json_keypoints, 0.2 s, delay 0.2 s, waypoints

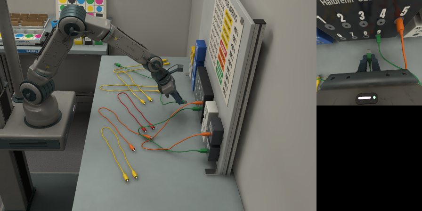R 672 -8 86, 57 1 -82, 1 -100 0, 13. Base. Camera 494 -1257 968, 5 81 -59, 100 -3 4
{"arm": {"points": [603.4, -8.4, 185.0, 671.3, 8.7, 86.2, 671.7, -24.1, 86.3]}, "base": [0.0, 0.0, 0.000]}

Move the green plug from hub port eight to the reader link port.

{"arm": {"points": [528.0, -90.4, 182.3, 595.6, -79.6, 83.2, 595.8, -99.6, 83.2]}, "base": [0.4, 0.0, 0.000]}
